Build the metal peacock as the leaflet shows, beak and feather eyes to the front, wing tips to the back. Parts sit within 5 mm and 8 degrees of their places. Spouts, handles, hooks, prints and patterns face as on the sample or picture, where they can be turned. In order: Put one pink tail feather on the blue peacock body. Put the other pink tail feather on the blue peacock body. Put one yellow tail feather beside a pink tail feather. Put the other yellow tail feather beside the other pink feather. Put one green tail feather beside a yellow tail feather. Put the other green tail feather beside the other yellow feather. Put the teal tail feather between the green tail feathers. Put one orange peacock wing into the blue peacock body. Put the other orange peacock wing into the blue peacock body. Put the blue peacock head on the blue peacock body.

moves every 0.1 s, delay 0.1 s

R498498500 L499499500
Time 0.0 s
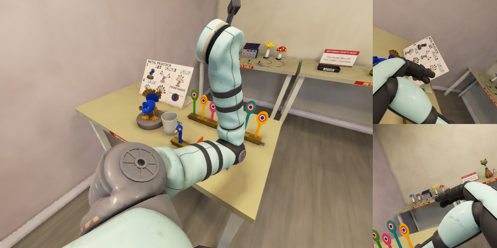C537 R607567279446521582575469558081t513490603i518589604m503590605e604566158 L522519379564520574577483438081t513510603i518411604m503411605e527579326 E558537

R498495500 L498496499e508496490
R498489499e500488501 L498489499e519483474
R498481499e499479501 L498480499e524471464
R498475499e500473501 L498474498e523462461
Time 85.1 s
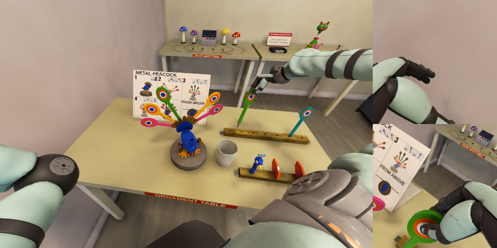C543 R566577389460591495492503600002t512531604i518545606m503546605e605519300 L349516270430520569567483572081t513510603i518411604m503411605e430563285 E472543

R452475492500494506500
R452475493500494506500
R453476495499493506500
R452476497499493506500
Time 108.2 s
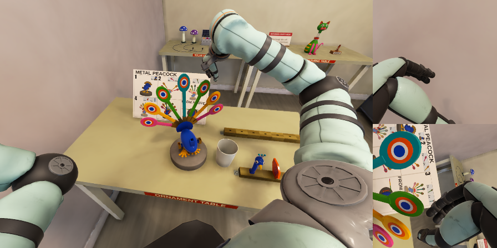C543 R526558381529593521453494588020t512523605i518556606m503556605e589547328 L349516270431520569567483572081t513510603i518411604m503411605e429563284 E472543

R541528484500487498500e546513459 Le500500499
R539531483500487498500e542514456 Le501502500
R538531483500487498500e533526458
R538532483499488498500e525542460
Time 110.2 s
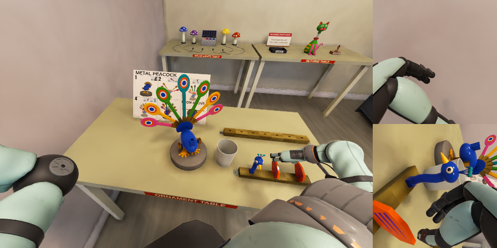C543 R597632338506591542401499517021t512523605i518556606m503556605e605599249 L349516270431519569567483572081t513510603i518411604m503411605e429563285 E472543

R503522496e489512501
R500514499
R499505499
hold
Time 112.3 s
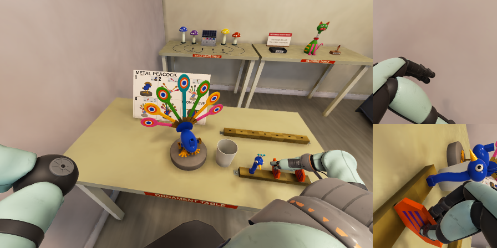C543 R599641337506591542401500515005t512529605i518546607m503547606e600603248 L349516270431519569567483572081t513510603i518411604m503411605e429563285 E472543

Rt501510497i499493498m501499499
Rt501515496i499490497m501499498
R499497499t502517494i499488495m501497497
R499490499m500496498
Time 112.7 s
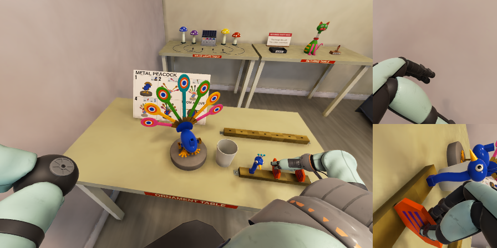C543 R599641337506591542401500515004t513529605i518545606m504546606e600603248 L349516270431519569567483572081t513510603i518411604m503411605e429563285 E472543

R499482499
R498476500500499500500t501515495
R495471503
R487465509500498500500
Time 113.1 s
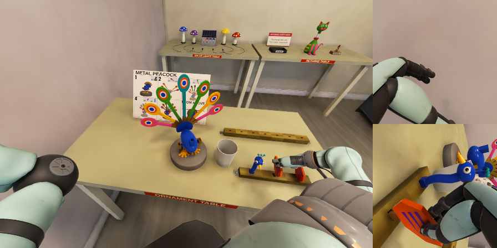C543 R598635337506591542401500514003t512530605i519545606m503547605e603600248 L349516270430519569567483572081t513510603i518411604m503411605e429563285 E472543

R478461515500496500500e514486518
R472460518500495500500
R470460519500495500500
R467462518500495501500
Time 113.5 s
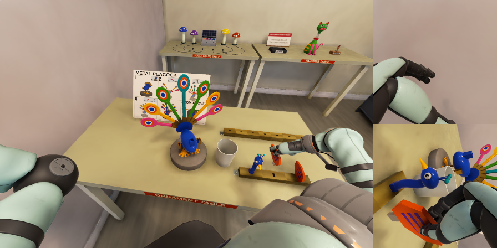C543 R590620343504591542400501509003t512530605i519545606m503547606e609593255 L349516270430519569567483572081t513510603i518411604m503411605e429563285 E472543

R465464517501495501500
R462466515501495500500
R460468514500495500500t503515495i498489496m500495497
R458472513500494501500
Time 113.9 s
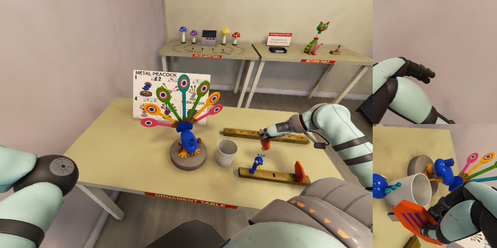C543 R573602352501591542400501501003t512530605i519545606m503547606e615582272 L349516270430520569567483572081t513510603i518411604m503411605e429563285 E472543

R455475512501494501500e498488536
R453479510501495500500e494489538
R451483509500495500500
R449488506500495501500
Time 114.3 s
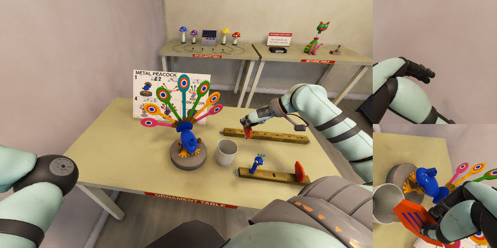C543 R553593357498591542400501493003t512530605i518545606m503546605e614576289 L349516270430520569567483572081t513510603i518411604m503411605e429563285 E472543

R448492504501495501500
R448496502501495501500
R448499501500495501500e478500536
R447502501500495501500e473507536
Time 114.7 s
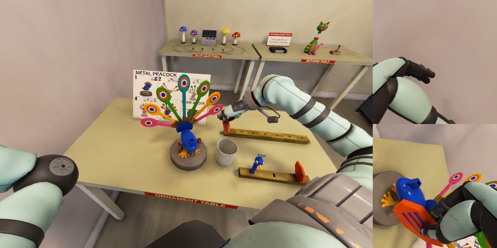C543 R533591359496591542401501487003t512530605i518545606m503546605e609571301 L349516270430520569567483572081t513510603i518411604m503411605e429563285 E472543

R446503501501495501500e469510535
R446505501501495501500e465513533
R447507501500495501500e461516530
R449512501500494501500e459520525
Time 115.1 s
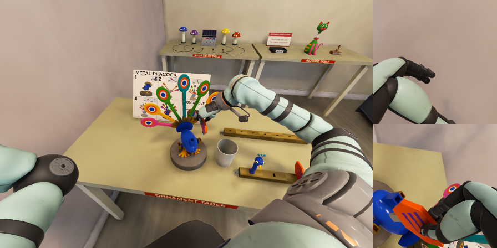C543 R510593360493591541402501480003t512530605i518545606m503546605e596574316 L349516270430520569567483572081t513510603i518411604m503411605e429563285 E472543

R452517501501494501500e459523518
R463525500501496501500
R475530500500497501500
R487527499
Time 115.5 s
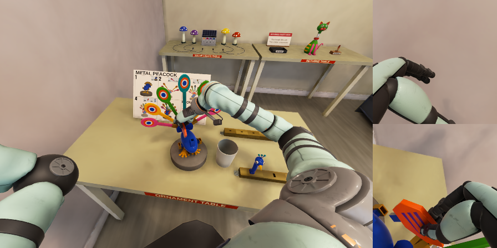C543 R490603361489591540404501473003t512530605i518545606m503546605e579585324 L349516270431520569567483572081t513510603i518411604m503411605e430563284 E472543

R496518499
R500509499
R500502498501499500500
hold
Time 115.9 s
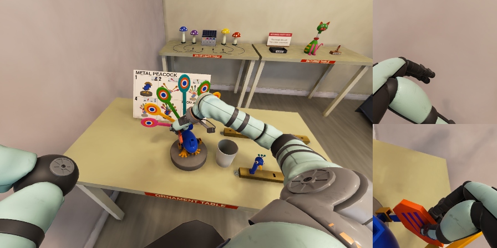C543 R488610362488591540404500471003t512530605i518545606m503546605e577589322 L349516270431519569567483572081t513510603i518411604m503411605e430563285 E472543

hold
hold
hold
R498498499498501500500t503515495m501496499
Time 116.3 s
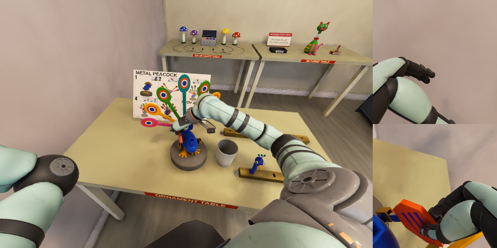C543 R488610362488591541404500471003t512530605i518545606m503546605e577589322 L349516270431520569567483572081t513510603i518411604m503411605e430563285 E472543

R497499499497502500500
R497500499497502500500
R498501499
R499500499499501500500
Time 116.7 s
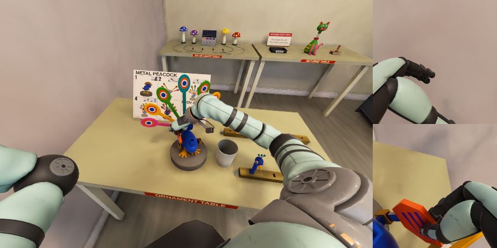C543 R487610362489592538404499473003t513530605i518545606m504546606e576589323 L349516270431520569567483572081t513510603i518411604m503411605e430563285 E472543

hold
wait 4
R500499498
hold
hold
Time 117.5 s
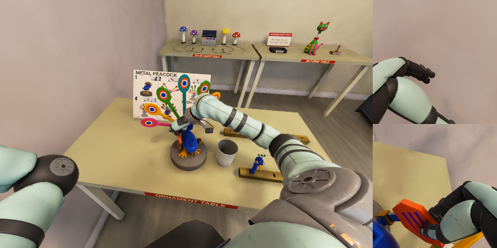C543 R487611362489592537404499474003t513530605i518545606m504546606e576589323 L349516270431520569567483572081t513510603i518411604m503411605e430563285 E472543

hold
R500497498501500501500
R500497498502500502500
R500498499502500502500
R500499499502500502500
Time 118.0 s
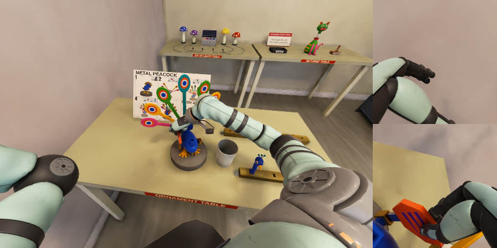C543 R487611362487591539404497474003t513530605i518545606m504546606e577590322 L349516270431520569567483572081t513510603i518411604m503411605e430563285 E472543

hold
R500499498
hold
hold
R500500499
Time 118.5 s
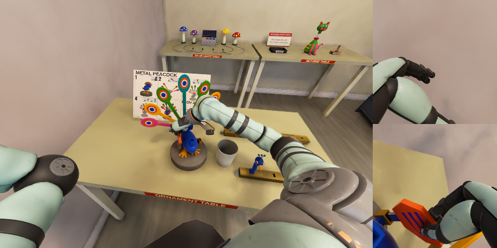C543 R487611362486591540404497474003t513530605i518545606m504546606e577590321 L349516270431520569567483572081t513510603i518411604m503411605e430563285 E472543

R500501499
R500502499
R500503499
hold
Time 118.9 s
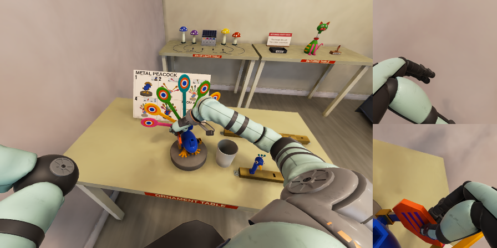C543 R487613362486591539404497474003t513530605i518545606m504546606e577591321 L349516270431520569567483572081t513510603i518411604m503411605e430563285 E472543

hold
hold
R499503498t504515495m500495497
R499507498
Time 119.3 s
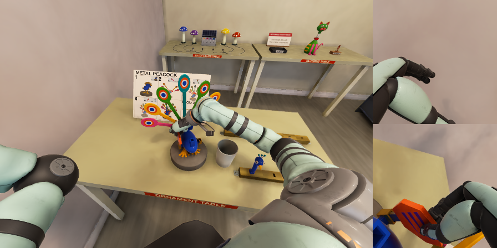C543 R487613362486591540404497474003t513530605i518545606m504546606e577591321 L349516270431520569567483572081t513510603i518411604m503411605e430563285 E472543

R500507498
R500506498
R500503499
R500500499
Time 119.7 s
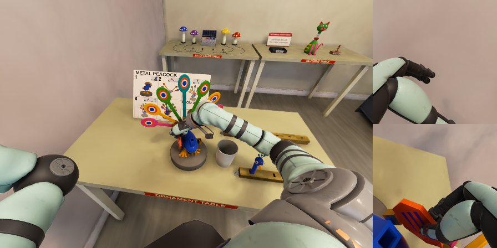C543 R487617362486591539404497474003t513530605i518545606m504546605e577593320 L349516270431520569567483572081t513510603i518411604m503411605e430563285 E472543

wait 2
Rt501508498i500494498m500498499
Rt501500500i500499500m500499500
Rt500499500i500501500m500501500
Rt500499500i499502500m500502500
Rt500498500i500503500m500503500
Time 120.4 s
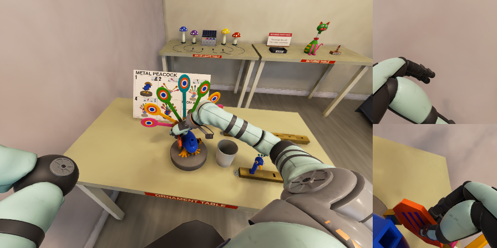C543 R487617362486591540404497474006t513528605i518546607m504547605e577593320 L349516270431520569567483572081t513510603i518411604m503411605e430563285 E472543

Rt500498500i500503500m500503500
Rt500496499i500507499m500504500
Rt500499499i500505499
Rt500501500i500503499
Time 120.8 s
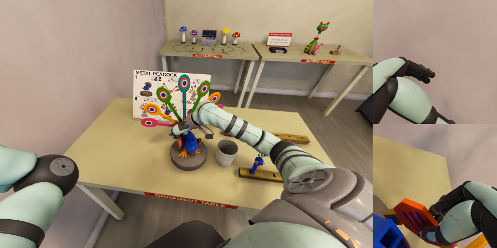C543 R487617362486591539404497474013t513525605i518551606m504551605e577593319 L349516270431520569567483572081t513510603i518411604m503411605e430563285 E472543

hold
R499493498t500499500i500501500m500502500e498501501
R499484498t500499500
R507477498t500497500i500503500m500504500
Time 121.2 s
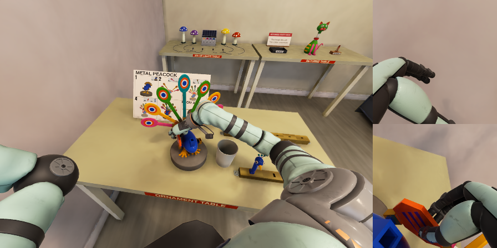C543 R487615362486591539404497474015t513525605i518553605m504553605e577592320 L349516270431520569567483572081t513510603i518411604m503411605e430563285 E472543

R521473496500502500500i500503500
R535480494500503500500m500502500
R547493493500504500500
R552503494500504499500e539493471
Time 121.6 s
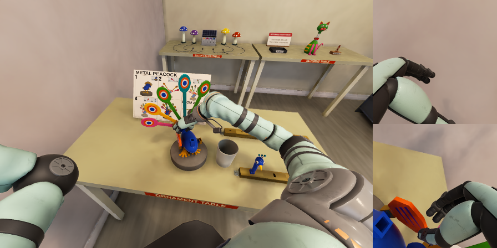C543 R496607361487591540403497476020t513523605i518556605m504556605e585587319 L349516270431520569567483572081t513510603i518411604m503411605e430563284 E472543

R554507495500505499500e537495466
R553509495500505499500e534494464
R552510496500504499500e530494463
R552511496500504499500e526495462
